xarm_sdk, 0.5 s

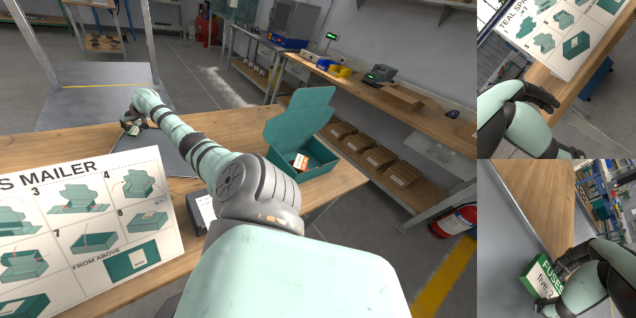R 612 -601 830, 8 -30 -95, 97 24 1, 35, tips 13 14 104, 17 62 105, 3 62 105. L 416 254 886, 11 -18 -98, -49 85 -21, 62, tips 12 -2 104, 17 -76 105, 4 -77 106. Base. Head -76 42. Camera 100 -82 1336, 7 -72 -69, -96 -24 16
right.set_servo_cartesian([612.1, -601.2, 829.7, 179.7, 17.9, 104.0])
right.set_gripper_position(371)
right.move_thumb(12.6, 14.3, 104.4)
right.move_index(17.4, 61.9, 104.9)
right.move_middle(3.2, 62.3, 105.0)
left.set_servo_cartesian([415.6, 253.6, 885.6, -167.9, 0.0, -149.9])
left.set_gripper_position(649)
left.move_thumb(12.5, -2.3, 104.5)
left.move_index(17.3, -75.9, 105.2)
left.move_middle(3.8, -77.0, 105.5)
base.move(0.0, 0.0, 0.0)
head.move(-75.9, 42.0)

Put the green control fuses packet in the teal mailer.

right.set_servo_cartesian([510.3, -595.3, 867.6, 179.7, 16.0, 102.3])
right.set_gripper_position(213)
right.move_thumb(13.4, 28.3, 101.7)
right.move_index(17.2, 52.6, 103.1)
right.move_middle(3.3, 56.1, 103.3)
left.set_servo_cartesian([414.9, 253.6, 886.0, -167.8, 0.0, -149.9])
left.set_gripper_position(645)
left.move_thumb(12.3, -2.1, 104.4)
left.move_index(17.4, -75.4, 105.3)
